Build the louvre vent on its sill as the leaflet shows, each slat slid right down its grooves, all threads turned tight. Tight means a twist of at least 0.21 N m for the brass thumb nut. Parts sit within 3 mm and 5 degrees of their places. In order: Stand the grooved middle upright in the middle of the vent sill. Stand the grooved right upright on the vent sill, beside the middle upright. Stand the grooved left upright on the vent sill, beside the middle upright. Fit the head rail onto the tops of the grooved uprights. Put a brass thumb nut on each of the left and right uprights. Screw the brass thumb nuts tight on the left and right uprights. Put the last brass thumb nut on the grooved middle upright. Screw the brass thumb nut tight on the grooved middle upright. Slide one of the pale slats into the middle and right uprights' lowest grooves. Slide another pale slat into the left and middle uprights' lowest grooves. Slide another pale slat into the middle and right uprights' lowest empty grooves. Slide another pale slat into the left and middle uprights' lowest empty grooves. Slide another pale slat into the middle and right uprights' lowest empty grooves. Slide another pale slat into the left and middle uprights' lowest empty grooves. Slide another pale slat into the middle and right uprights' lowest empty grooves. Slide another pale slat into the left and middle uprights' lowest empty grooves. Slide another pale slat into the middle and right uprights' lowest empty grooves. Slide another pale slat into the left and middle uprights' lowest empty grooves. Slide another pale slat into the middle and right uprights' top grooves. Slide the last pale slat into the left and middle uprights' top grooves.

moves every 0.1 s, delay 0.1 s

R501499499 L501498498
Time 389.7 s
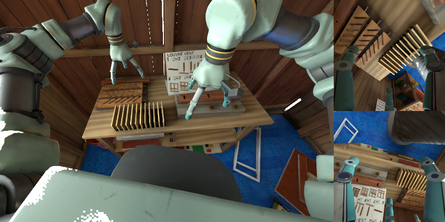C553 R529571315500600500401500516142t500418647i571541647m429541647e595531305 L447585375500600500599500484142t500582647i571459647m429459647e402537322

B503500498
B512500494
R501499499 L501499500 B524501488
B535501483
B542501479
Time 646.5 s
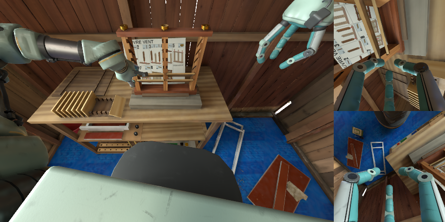C553 R581543334501600500456501590048t500467647i528516647m472516647e614502275 L453588371497579562529560425026t500521646i518489647m482489647e388526310

L438515492483468483500
L438516493482467484500
L438515494482466486500
L438516494482465487500
L438516493483465490500
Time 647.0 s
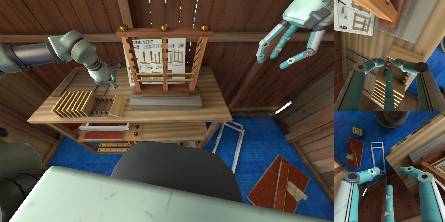C553 R581543334501600500456501590048t500467647i528516647m472516647e615502275 L425595368498593538575526439026t500521646i518490647m482489647e374535297

L438516493483466492500
L438515493484469495500
L439516493485472496500
L441516493488476498500
L447517493490480499500
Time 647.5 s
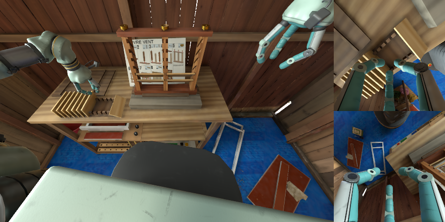C553 R581543334501600500456501590048t500467647i528516647m472516647e615502275 L397603365500599511598502482026t500521646i518490647m482489647e370540293

L464519494494488500500
L482520496
L495514498500499501500
hold
hold
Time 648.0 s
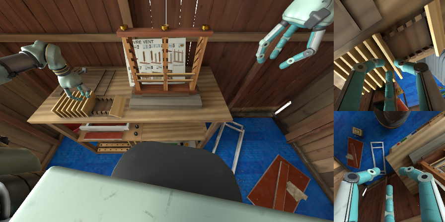C553 R581543334501600499456501590048t500467647i528516647m472516647e615502275 L380613362501600499600500504026t500521646i518490647m482489647e370543293

hold
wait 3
L502498499
hold
hold
hold
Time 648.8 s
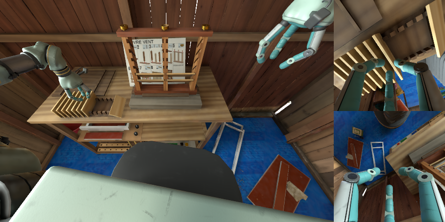C553 R581543334501600499456501590048t500467647i528516647m472516647e615502275 L380613362500600500600500504026t500521646i518490647m482489647e370543293

L502503499e503498504
L502509498
L502513498
L501513498
L501511499
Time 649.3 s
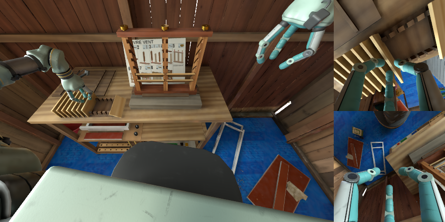C553 R581544334501600499456501590048t500467647i528516647m472516647e615502275 L380617362500600500600500504026t500521646i518490647m482489647e370543293

L501509499
L501505499
hold
L501499499
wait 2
Lt500496501i497502500m504502500
